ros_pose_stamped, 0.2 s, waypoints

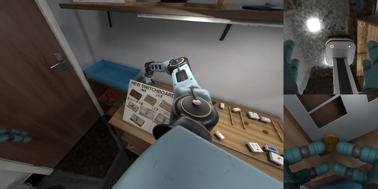R 439 -635 44, 8 -3 -100, 33 94 0, 13, tips 18 -15 108, 19 15 107, -19 9 107, -19 -9 107. L 522 143 271, 0 0 -100, 0 -100 0, 112, tips 19 66 131, 19 -66 131, -19 -66 131, -19 66 131. Base. Head -54 46. Camera 99 -66 625, 40 -57 -72, -81 -58 0
right_pose: {position: {x: 0.4391, y: -0.6350, z: 0.0435}, orientation: {x: 0.168, y: 0.985, z: -0.007, w: 0.041}}
right_gripper: {position: 0.0135}
right_thumb: {thumb_x: 0.0183, thumb_y: -0.0149, thumb_z: 0.1076}
right_index: {index_x: 0.0186, index_y: 0.0148, index_z: 0.1067}
right_middle: {middle_x: -0.0186, middle_y: 0.0091, middle_z: 0.1068}
right_ring: {ring_x: -0.0186, ring_y: -0.0095, ring_z: 0.1068}
left_pose: {position: {x: 0.5223, y: 0.1427, z: 0.2708}, orientation: {x: -1.000, y: 0.000, z: 0.001, w: 0.000}}
left_gripper: {position: 0.1117}
left_thumb: {thumb_x: 0.0186, thumb_y: 0.0661, thumb_z: 0.1310}
left_index: {index_x: 0.0186, index_y: -0.0661, index_z: 0.1310}
left_middle: {middle_x: -0.0186, middle_y: -0.0661, middle_z: 0.1310}
left_ring: {ring_x: -0.0186, ring_y: 0.0661, ring_z: 0.1310}
base: {forward: 0.0000, left: 0.0000, turn_left: 0.000}
head: {pan: -0.949, tilt: 0.799}

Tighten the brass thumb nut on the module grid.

right_pose: {position: {x: 0.4374, y: -0.6372, z: 0.0375}, orientation: {x: 0.231, y: 0.972, z: -0.011, w: 0.042}}
right_gripper: {position: 0.0000}
right_thumb: {thumb_x: 0.0183, thumb_y: -0.0122, thumb_z: 0.1075}
right_index: {index_x: 0.0186, index_y: 0.0122, index_z: 0.1071}
right_middle: {middle_x: -0.0186, middle_y: 0.0102, middle_z: 0.1068}
right_ring: {ring_x: -0.0186, ring_y: -0.0098, ring_z: 0.1059}
left_pose: {position: {x: 0.5232, y: 0.1418, z: 0.2706}, orientation: {x: -1.000, y: 0.000, z: 0.001, w: 0.000}}
head: {pan: -0.946, tilt: 0.799}
